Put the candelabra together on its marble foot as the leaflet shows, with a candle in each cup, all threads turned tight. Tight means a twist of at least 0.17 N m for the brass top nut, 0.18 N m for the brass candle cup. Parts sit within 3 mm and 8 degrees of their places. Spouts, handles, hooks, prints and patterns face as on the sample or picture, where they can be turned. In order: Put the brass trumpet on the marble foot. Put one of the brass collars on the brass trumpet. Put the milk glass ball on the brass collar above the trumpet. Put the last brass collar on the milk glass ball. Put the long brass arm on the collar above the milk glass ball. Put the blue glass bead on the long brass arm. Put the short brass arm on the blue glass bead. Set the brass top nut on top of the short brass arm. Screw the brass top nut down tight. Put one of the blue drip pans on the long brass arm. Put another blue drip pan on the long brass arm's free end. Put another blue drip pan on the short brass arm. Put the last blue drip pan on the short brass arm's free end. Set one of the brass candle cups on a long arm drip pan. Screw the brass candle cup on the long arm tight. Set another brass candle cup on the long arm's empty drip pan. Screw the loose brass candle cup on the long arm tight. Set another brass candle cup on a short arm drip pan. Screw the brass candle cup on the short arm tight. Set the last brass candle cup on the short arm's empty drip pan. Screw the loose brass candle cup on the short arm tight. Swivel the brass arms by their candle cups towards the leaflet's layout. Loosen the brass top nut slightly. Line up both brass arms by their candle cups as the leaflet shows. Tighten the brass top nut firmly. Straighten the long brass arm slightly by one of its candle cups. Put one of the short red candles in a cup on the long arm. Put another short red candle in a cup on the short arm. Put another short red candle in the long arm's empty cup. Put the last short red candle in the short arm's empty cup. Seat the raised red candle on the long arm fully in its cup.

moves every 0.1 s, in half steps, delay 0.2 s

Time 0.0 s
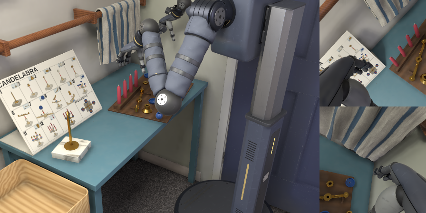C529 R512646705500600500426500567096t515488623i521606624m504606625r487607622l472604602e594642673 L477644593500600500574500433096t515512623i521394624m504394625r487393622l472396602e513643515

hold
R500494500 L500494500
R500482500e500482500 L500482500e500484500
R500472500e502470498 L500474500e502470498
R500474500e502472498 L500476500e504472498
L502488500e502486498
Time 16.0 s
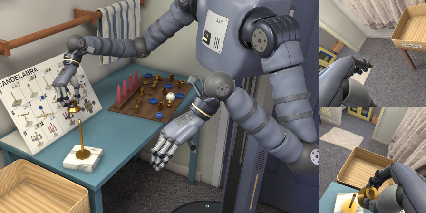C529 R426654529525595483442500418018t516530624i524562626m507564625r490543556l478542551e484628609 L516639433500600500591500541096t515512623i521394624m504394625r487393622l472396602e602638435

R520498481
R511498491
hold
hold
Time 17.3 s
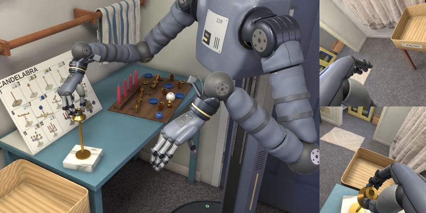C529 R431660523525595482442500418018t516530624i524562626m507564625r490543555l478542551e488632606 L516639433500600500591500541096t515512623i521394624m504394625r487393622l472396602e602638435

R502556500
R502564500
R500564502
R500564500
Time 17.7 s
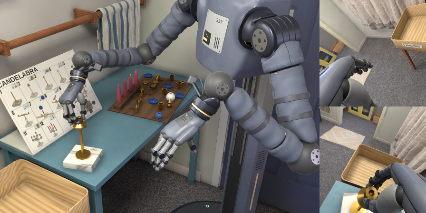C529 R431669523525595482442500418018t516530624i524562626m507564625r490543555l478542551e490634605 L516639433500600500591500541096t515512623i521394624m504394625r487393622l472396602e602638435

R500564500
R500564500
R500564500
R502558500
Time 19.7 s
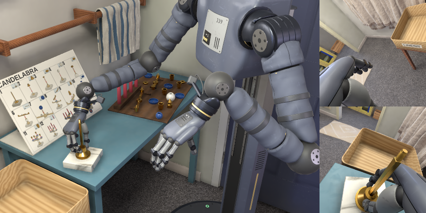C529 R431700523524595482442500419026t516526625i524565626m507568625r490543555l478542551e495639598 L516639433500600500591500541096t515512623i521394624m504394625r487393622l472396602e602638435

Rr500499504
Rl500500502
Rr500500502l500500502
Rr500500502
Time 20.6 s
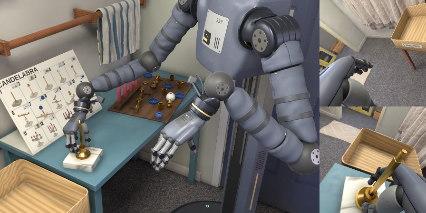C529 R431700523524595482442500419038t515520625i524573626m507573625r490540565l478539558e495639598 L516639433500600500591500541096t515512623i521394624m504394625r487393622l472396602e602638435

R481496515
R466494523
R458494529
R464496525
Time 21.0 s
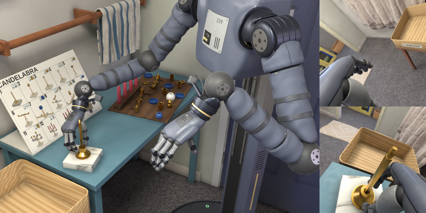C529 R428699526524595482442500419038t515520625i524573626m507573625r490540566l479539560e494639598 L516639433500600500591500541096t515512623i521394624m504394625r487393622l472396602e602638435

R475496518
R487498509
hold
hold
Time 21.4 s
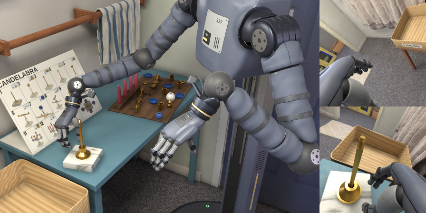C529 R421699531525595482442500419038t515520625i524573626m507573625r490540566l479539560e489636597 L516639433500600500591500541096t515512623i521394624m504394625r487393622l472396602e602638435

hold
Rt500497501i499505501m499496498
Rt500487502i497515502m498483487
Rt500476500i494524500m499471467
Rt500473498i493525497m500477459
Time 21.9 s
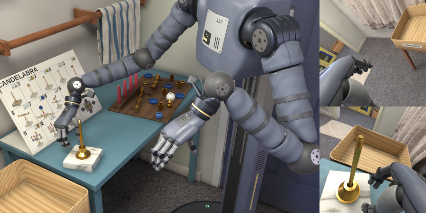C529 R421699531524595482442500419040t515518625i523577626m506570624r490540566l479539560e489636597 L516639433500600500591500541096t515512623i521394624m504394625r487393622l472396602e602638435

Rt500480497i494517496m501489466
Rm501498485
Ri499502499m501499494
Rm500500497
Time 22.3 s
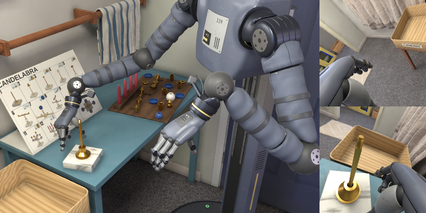C529 R421699531524595482442500419067t515492624i516604625m505543582r490540566l479539560e489636597 L516639433500600500591500541096t515512623i521394624m504394625r487393622l472396602e602638435

hold
hold
hold
R500484500t500509502i500496501
R502464504t500516501i500488501
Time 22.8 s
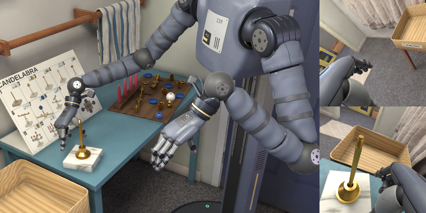C529 R421699531524595482442500419070t515488623i515603625m506543575r490540566l479539560e489636597 L516639433500600500591500541096t515512623i521394624m504394625r487393622l472396602e602638435

R506440521500502500500t500515499
R515422537500504500500t500511494i500493498
R527420568500508500500t500510488i500493489
R537432597498510500500t500511485i500489483
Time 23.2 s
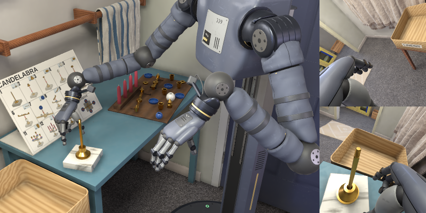C529 R422691532524595482441500419050t515502624i515591626m506543575r490540566l479539560e490635602 L516639433500600500591500541096t515512623i521394624m504394625r487393622l472396602e602638435

R543450614498512498500i501490484
R547468622500514498500t500505493i500497492
R548482624500516498500i500497498
R548492626500516498500t501504499i501495499m500500499r500500499l500500499
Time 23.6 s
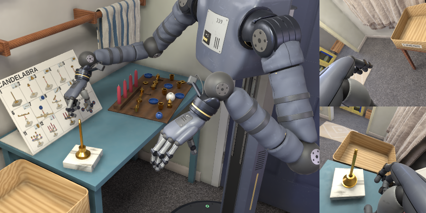C529 R429676552522595480435499424030t516515609i516578610m506543575r490540566l479539560e499630623 L516639433500600500591500541096t515512623i521394624m504394625r487393622l472396602e602638435

R548498626500516498500t500501500i500498500r499500500l500499500e587458573
R548500626500518500500r499500500e592466555
R548504626500522500500r500500501
R548506628500526498500
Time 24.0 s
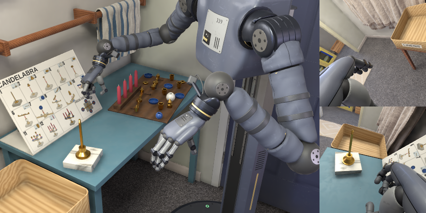C529 R440674579520595477426500433025t516519606i516574607m506543574r490540566l479539559e517621643 L516639433500600500591500541096t515512623i521394624m504394625r487393622l472396602e602638435

R548506628500530498500
R550506628500534500500l500501500
R550508628500538500500
R550510628500542498500
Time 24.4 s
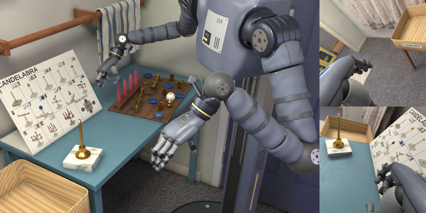C529 R450674607515595474415499448026t516518607i516575608m506543574r490540567l479538560e538615650 L516639433500600500591500541096t515512623i521394624m504394625r487393622l472396602e602638435

R550510628500546498500
R550510628502548500500e568508471
R552512626502552500500e559520463
R552514624500556498500e549514468
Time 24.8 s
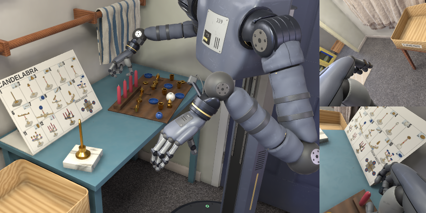C529 R461675635506595470403499477026t516518607i516575608m506543574r490540567l478539560e557614647 L516639433500600500591500541096t515512623i521394624m504394625r487393622l472396602e602638435

R552518624500558498500
R550522624500560500500
R549534620500558500500
R547546616500556498500
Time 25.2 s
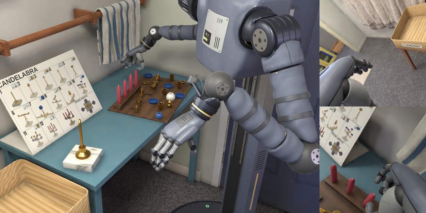C529 R472678663494595470402500519026t516518607i516575608m506543574r490540567l478539560e568617641 L516639433500600500591500541096t515512623i521394624m504394625r487393622l472396602e602637435

R542566606500552498500
R537584591502546500500
R525592564502534500500
R515590539500520498500
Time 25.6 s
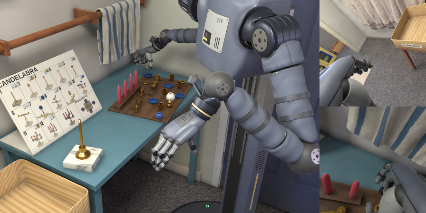C529 R482687688482595474418500557026t516518607i516575608m506543574r490540567l478539560e568620638 L516639433500600500591500541096t515512623i521394624m504394625r487393622l472396602e602638435

R505572518502510498500
R500548504502504500500
R500524498
hold
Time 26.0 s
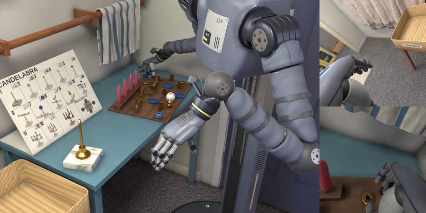C529 R486705699478595478430500571026t516518607i516575608m506543574r490540567l478539560e558628636 L516639434500600500591500541096t515512623i521394624m504394625r487393622l472396602e602638435

hold
hold
R498512500
R496524500500502498500
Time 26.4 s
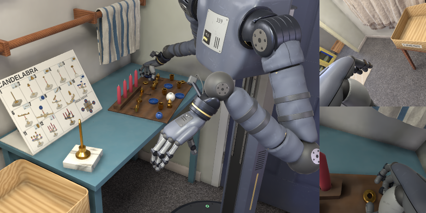C529 R486708699478595478430500571026t516518607i516575608m506543574r490540567l478539560e556629635 L516639433500600500591500541096t515512623i521394624m504394625r487393622l472396602e602638435

R496530500
R498530500
R498524500
R500516500
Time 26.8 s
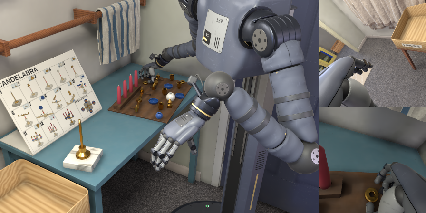C529 R485713699478595478430500572026t516518607i516575608m506543574r490540567l478539560e552631634 L516639433500600500591500541096t515512623i521394624m504394625r487393622l472396602e602638435

hold
R502508500
hold
hold
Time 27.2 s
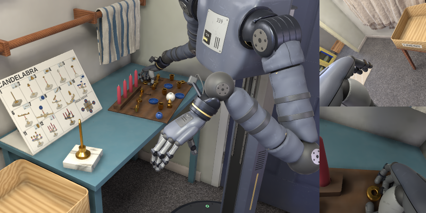C529 R485716699478595479430500572026t516518606i516575608m506543574r490540567l478539560e548632634 L516639433500600500591500541096t515512623i521394624m504394625r487393622l472396602e602637435

R502506500t500504500i500496500
R502504500500498500500t500505500i500495500
hold
R500502500500502500500i501495500
Ri501495500
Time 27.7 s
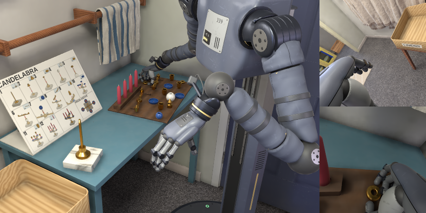C529 R485716699478595478430500571022t517520606i517571607m506543574r490540567l478539560e548632634 L516639433500600500591500541096t515512623i521394624m504394625r487393622l472396602e602638435

R500502500500502500500i501495500
Rt499497500i500495500
R500502500500498500500i500495500
Ri500498500
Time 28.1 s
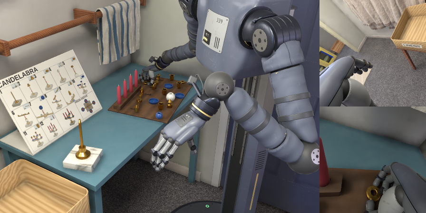C529 R485716699478595479431500572018t517522606i518566608m506543574r490540567l478539560e549632634 L516639433500600500591500541096t515512623i521394624m504394625r487393622l472396602e602638435

R502500498500498500500t500503500i500499499r500500499l501500499
Rt500506499i500498498m500500497r500500497l501500497
hold
R500500500500502500500i500496499m500500497r500500497l500500497
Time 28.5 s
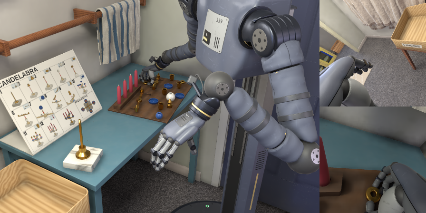C529 R485716699479595478430500571017t517521606i518564607m506543574r490540566l479539559e549632634 L516639433500600500591500541096t515512623i521394624m504394625r487393622l472396602e602638435

R498500502500504500500t500501500i501497499m500500497r500500497l500500498
Rr500500497l500500498
R500500500500498500500m500501498r500501498l500501498
R500494498i500497499
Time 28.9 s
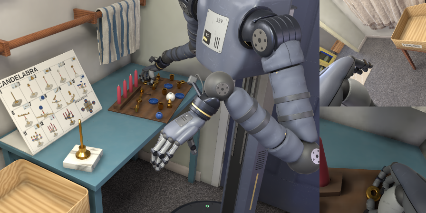C529 R485716699478595479431500573014t517524606i518564608m506543569r490540562l479540556e549632634 L516639433500600500591500541096t515512623i521394624m504394625r487393622l472396602e602638435

R500488498
R500482500
R500474500
R500456498
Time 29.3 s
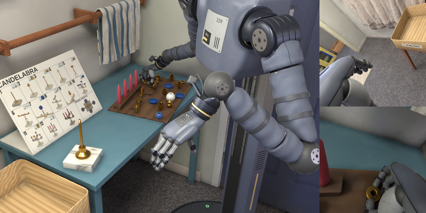C529 R485714699479595478430501572015t517524607i518564608m506544568r490541560l478540554e550631634 L516639434500600500591500541096t515512623i521394624m504394625r487393622l472396602e602638435

R498436494
R495412484500498502500
R491396467500496502500i501496499
R484392447500494500500t500502499m500500499r500501499
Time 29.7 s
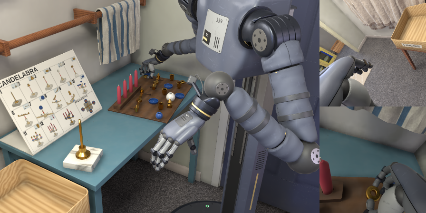C529 R485703698479595479430500572015t517524607i518564608m506544568r490541560l479540554e558628636 L516639434500600500591500541096t515512623i521394624m504394625r487393622l472396602e602638435

R476400424498492500500i501495498r500501498l500500499e555474492
R469418405498490502500m500500498e538500475
R466436395498490500500r500501498l500501499e528510472
R463452387498488500500m500500498l500501499
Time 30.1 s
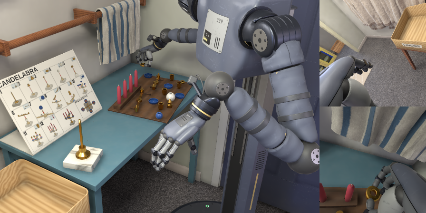C529 R481681684480595478427500568015t517524607i518564608m506544567r490542559l478541554e573619636 L516639433500600500591500541096t515512623i521394624m504394625r487393622l472396602e602638435

R461468381498486500500i500496499
R462480377500486502500
R462488375500484502500
R462492375498480500500
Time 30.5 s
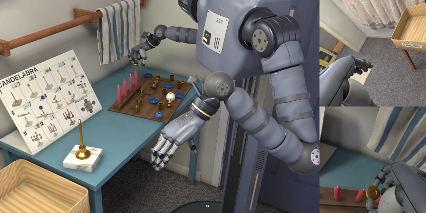C529 R473671659482595476421500561015t517524607i518564608m506544565r490543558l478541553e577622630 L516639433500600500591500541096t515512623i521394624m504394625r487393622l472396602e602638435

R462492377498478500500
R461492379498474500500
R462492377498470500500
R462492377500466500500e453516512
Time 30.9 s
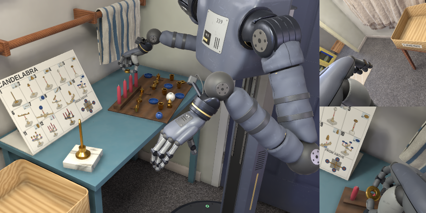C529 R465669631485595474413500549015t517524607i517564608m506544565r490543558l478541552e574629625 L516639433500600500591500541096t515512623i521394624m504394625r487393622l472396602e602638435

R462492377500466500500e444512520
R461492379498464500500
R461492379498462500500
R460490376500460500500
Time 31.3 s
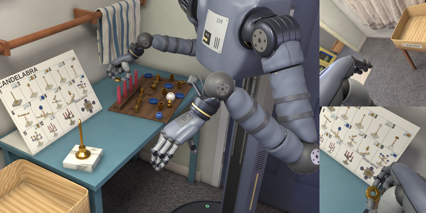C529 R456668603492595471403500525015t517524607i517564608m506544565r490543558l478541552e564633627 L516639433500600500591500541096t515512623i521394624m504394625r487393622l472396602e602638435

R460490376500458500500
R462492377498456500500
R462492377498456500500
R460492376500454500500
